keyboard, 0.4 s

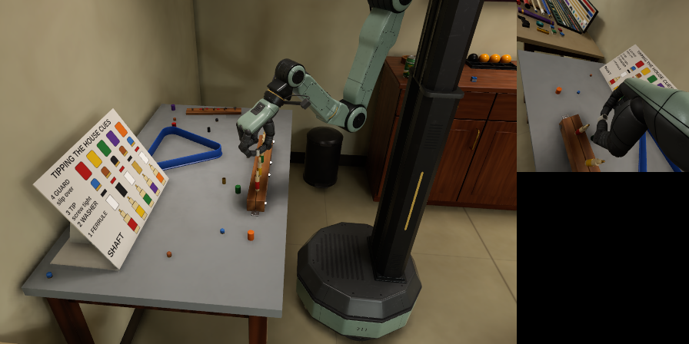R -5 595 988, -3 100 -2, -85 -3 -53, 2, tips 22 39 128, 25 66 131, 8 54 76, -14 52 67. Base. Camera 767, 0 55 83, 100 -1 0

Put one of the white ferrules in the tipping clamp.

> d4 f29 s6 x2
